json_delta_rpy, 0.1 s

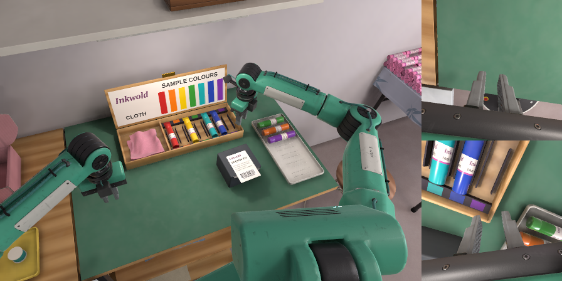R 667 -320 85, 0 0 -100, 48 -88 0, 30. L 503 211 162, -1 0 -100, -8 -100 0, 18. Camera 42 160 913, 54 -31 -78, -44 -90 4

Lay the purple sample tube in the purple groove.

{"right": {"position": {"x": -12.0, "y": -17.5, "z": 0.1}, "rotation": {"roll": 0.0, "pitch": 0.0, "yaw": 6.5}}, "left": {"position": {"x": 0.0, "y": -0.1, "z": 0.0}}}
